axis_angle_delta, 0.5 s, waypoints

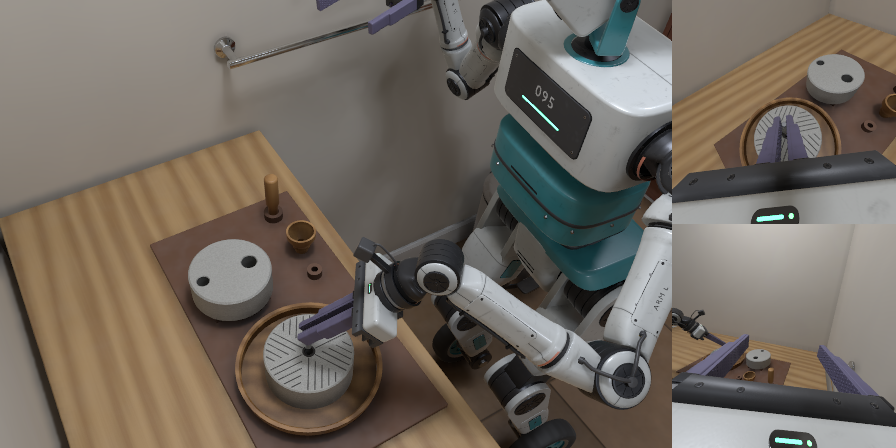R 329 -374 1197, 93 35 -7, 35 -94 -7, 128. L 621 119 972, 63 -33 -70, -47 -88 0, 10. Base. Camera 836 663 1869, -29 -61 -74, -91 41 2

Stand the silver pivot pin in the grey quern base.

right position: 0.0 0.0 0.0
left position: 0.0 0.0 -2.2; rotation: 0.36 0.14 -0.92 0.1; gripper: 0.0
